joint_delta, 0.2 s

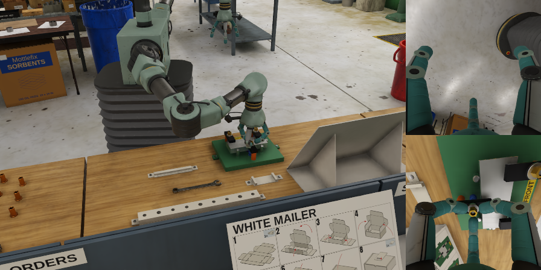R joints 61 63 -58 109 -143 124 109, 439 -370 72, -1 0 -100, 35 94 0, 22, tips 0 -19 132, 16 9 133, -16 10 132. L joints -10 121 5 106 -89 91 -100, 375 476 235, 0 0 -100, 0 -100 0, 142, tips 0 82 147, 71 -41 147, -71 -41 147. Torso joints 370. Base. Camera 292 -1484 788, -3 86 -52, 100 1 -3

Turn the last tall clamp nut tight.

R550509433499538459195500t500500500i500500500m499499500 B500500500
